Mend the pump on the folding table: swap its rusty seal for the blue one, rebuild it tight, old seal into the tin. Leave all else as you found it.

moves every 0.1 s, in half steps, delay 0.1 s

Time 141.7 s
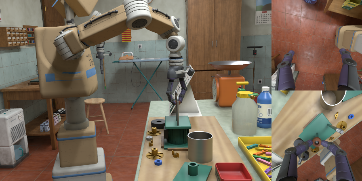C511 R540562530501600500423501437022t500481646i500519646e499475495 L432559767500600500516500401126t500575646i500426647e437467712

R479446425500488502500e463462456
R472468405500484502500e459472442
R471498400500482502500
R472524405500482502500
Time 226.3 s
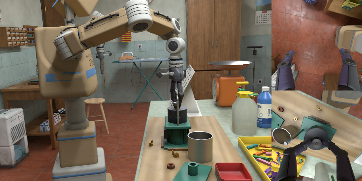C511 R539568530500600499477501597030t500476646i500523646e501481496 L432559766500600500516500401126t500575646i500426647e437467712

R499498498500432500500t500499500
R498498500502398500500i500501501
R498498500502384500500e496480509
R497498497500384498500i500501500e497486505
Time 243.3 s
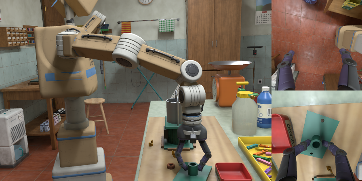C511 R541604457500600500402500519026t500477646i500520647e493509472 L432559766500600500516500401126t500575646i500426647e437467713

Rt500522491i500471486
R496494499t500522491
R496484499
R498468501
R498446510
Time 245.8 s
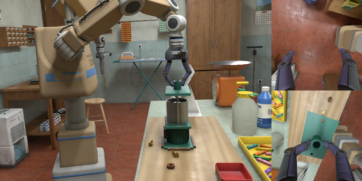C511 R539547528500600499401499486025t500479646i500520646e495465498 L432559767500600500516500401126t500575646i500426647e437467712

hold
R498496500
hold
hold
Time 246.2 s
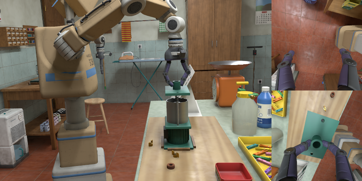C511 R540547530500600500401500484025t500479646i500520646e495465499 L432559766500600500516500401126t500575646i500426647e437467712

hold
hold
R498496493
hold
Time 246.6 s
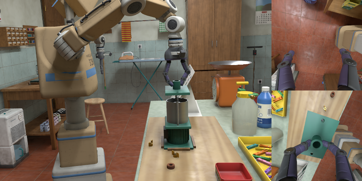C511 R540547530500600500401500484025t500479646i500520646e495465499 L432559766500600500516500401126t500575646i500426647e437467712

hold
hold
R496504499
R496512499500502500500
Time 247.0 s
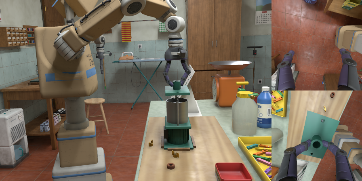C511 R540547530500600500401500484025t500479646i500520646e495466498 L432559766500600500516500401126t500575646i500426647e437467712

R497516497
R499518498
R499520498
R497522497
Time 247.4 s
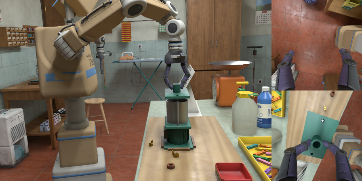C511 R540552530500600500401500485025t500479646i500520646e497468498 L432559766500600500516500401126t500575646i500426647e437467712

R497520497
R497516497
R497508497
hold
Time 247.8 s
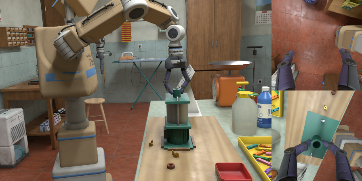C511 R539556530500600500401500485025t500479646i500520646e498470497 L432559766500600500516500401126t500575646i500426647e437467712

hold
R499498498t500516494i500477490
R499496498t500505499i500492498
R499494498t500499500i500501500
R499490498t500497500i500503500
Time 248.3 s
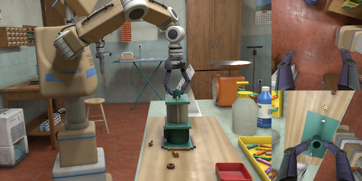C511 R539556530500600500401500485027t500478646i500521647e498470497 L432559766500600500516500401126t500575646i500426647e437467712

R497476497t500495500i500504500
R497462497t500502499i500497499
R490446498500504500500t500510497i500487496
R484440496500510500500t500517495i500476492
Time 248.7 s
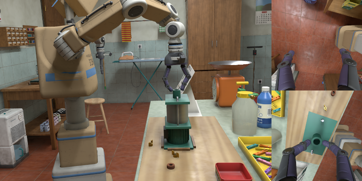C511 R539549530500600500401500486024t500479645i500519646e496467497 L432559766500600500516500401126t500575646i500426647e437467712

R471460493500522500500t500501500i500497499
R457490490500532500500t500493503i500509504
R451510488500538502500i500513505e486498472
R451516490500538502500e485494476
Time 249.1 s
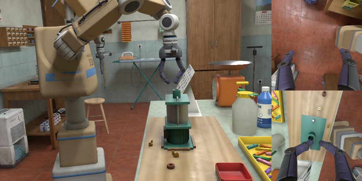C511 R532546529501600500400501506022t500479646i500518646e492464492 L432559766500600500516500401126t500575646i500426647e437467712

R449520491500538502500t500499500e488500474
R449524491500540500500
R449528490502538500500i500501500
R451532490502538500500
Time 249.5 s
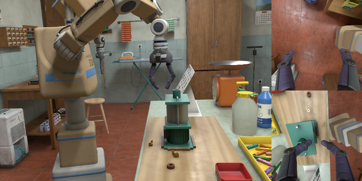C511 R522551527501600500406501533026t500478646i500520647e490466485 L432559767500600500516500401126t500575646i500426647e437467712

R451536490500538502500
R451540490500538502500
R455554491502534500500
R463568493502528500500
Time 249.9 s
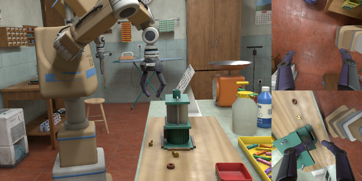C511 R512560526501600500417501556026t500478646i500521647e490471480 L432559767500600500516500401126t500575646i500426647e437467712

R479582495500518502500
R490594498
R499600498
R499600498
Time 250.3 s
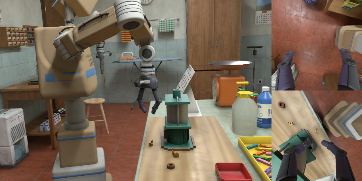C511 R510582526499600499422500563026t500478646i500521647e496483481 L432559767500600500516500401126t500575646i500426647e437467712

R499598498
R499588498
R499570498e511562498
R499546498e504556493
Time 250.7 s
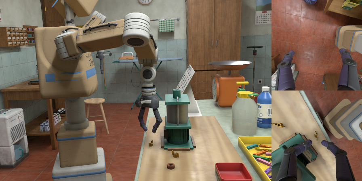C511 R510598526499600499422500563026t500478646i500521647e500496483 L432559766500600500516500401126t500575646i500426647e437467712

R499522498e501528494
Re500510498
hold
hold
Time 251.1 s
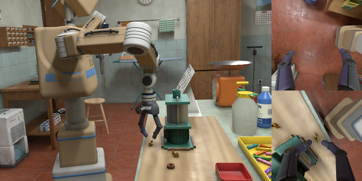C511 R510601525499600499422500562026t500478646i500521647e500501482 L432559766500600500516500401126t500575646i500426647e437468712

hold
R499498498
R499504498500502498500
R500514498500506498500
R501524496500508500500
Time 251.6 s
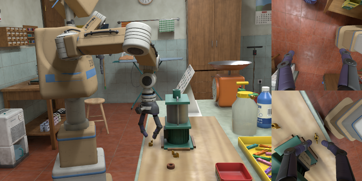C511 R510601525500600500422500563026t500478646i500521647e500501482 L432559766500600500516500401126t500575646i500426647e437467712

R499530498
R499528498
R499524498
R499516498t500504500i500495500
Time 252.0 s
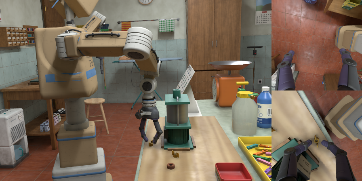C511 R510607525500600499425500566026t500478646i500521647e501506483 L432559766500600500516500401126t500575646i500426647e437467712

hold
Rt500504500i500495500
R499500498t500504500i500494500
Rt500504500i500495500
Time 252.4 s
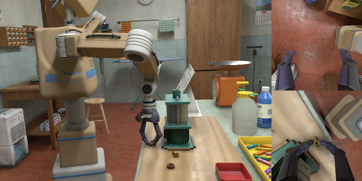C511 R510609525500600499424500565017t500483646i500516647e501506484 L432559766500600500516500401126t500575646i500426647e437467712

Rt500504500i500495500
Rt500501500i500497499
R499498498t500504498i500492496
R499496498t500507496i500487494
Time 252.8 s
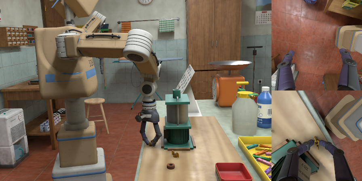C511 R510609525500600500424500565013t500484646i500514647e501506483 L432559766500600500516500401126t500575646i500426647e437467712

R499484498t500508497
R499468498
R498446500t500508497
R498426500e495448495
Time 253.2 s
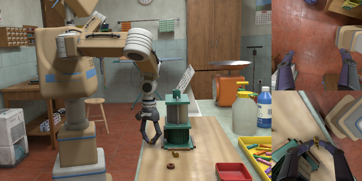C511 R510605525500600500424500565011t500485646i500513646e500503482 L432559766500600500516500401126t500575646i500426647e437467712

R499412498
R499406498
R499408498
R500404498
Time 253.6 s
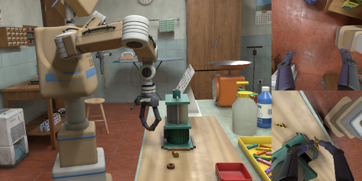C511 R510588525501600500424501565011t500485645i500513646e497491480 L432559766500600500516500401126t500575646i500426647e437467712

R500404498e480432497
R500406500500498502500e477424501
R505418503500490502500e482438508
R516434510500476500500e492458517
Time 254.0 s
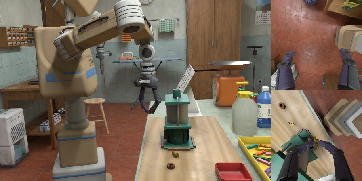C511 R511567526500600500423500563011t500485645i500513646e493477479 L432559766500600500516500401126t500575646i500426647e437467712

R525452516500466500500e499464529
R529466517500462502500e502462535
R529472517500460502500e504470536
R529472517500460500500e505478532
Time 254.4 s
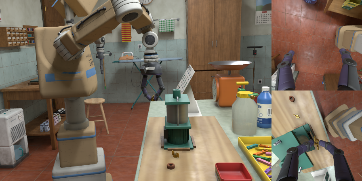C511 R517559530500600500409500541011t500485645i500513646e492470485 L432559767500600500516500401126t500575646i500426647e437467712

R529472517500460498500e505484530
R529472517500460498500e505484532
R529476517500460500500e506486534
R529482517500460500500e508488535
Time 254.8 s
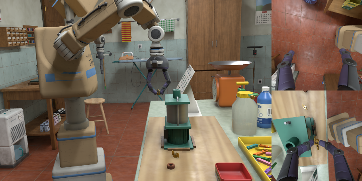C511 R522554533500600500402500518011t500485645i500513646e493467491 L432559766500600500516500401126t500575646i500426647e437467712

R529486517500460498500
R529490517500462498500
R529492517500460500500
R527496517500460500500
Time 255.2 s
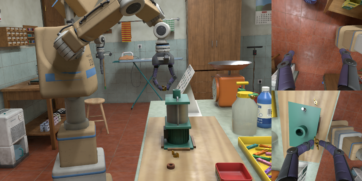C511 R529552537500600500401500489011t500485645i500513646e495466498 L432559766500600500516500401126t500575646i500426647e437467712

R527498517500460498500
R527498517502462499500
R529496517500460498500
R529496515500460500500
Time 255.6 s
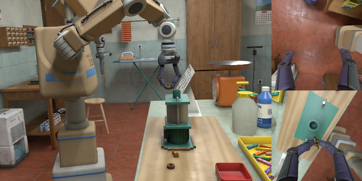C511 R535552542500600500409500459011t500485645i500513646e497466505 L432559766500600500516500401126t500575646i500426647e437467712

R529498517500462500500
R525502514500466498500
R516504510500474498500e510514525
hold
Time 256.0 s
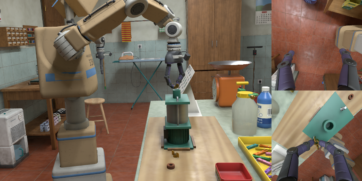C511 R541552545500600500422500438011t500485645i500513646e498467512 L432559767500600500516500401126t500575646i500426647e437467712

hold
hold
hold
R499504498
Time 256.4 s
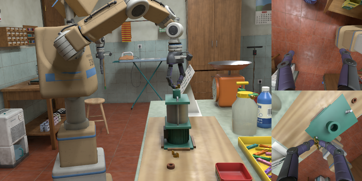C511 R541552545500600500422500437011t500485645i500513646e498467512 L432559766500600500516500401126t500575646i500426647e437467712

R499512496
R497516495
R497516495
R497516497
